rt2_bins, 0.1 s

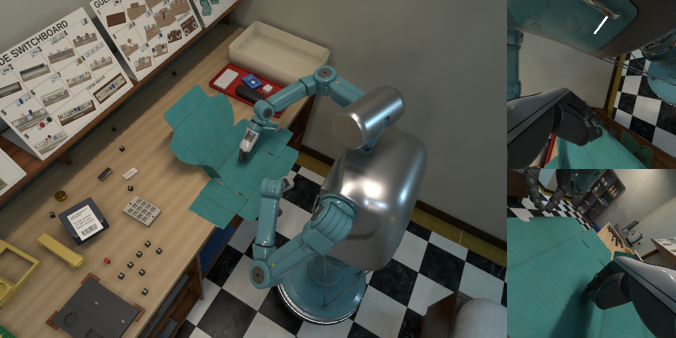R 528 -26 818, 10 8 -99, 1 100 8, 0, tips 12 53 120, 21 43 122, 10 57 127. L 331 48 832, 36 -17 -92, 40 92 -1, 4, tips 15 -37 124, 21 -56 125, 4 -56 125. Base. Camera 121 792 2017, 23 -53 -81, -86 -50 8

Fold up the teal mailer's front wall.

0 128 128 127 128 128 128 255 128 128 128 128 128 128 128 128 128 127 119 117 122 116 125 244 128 128 128 128 128 128 128 128 128 128 128 128
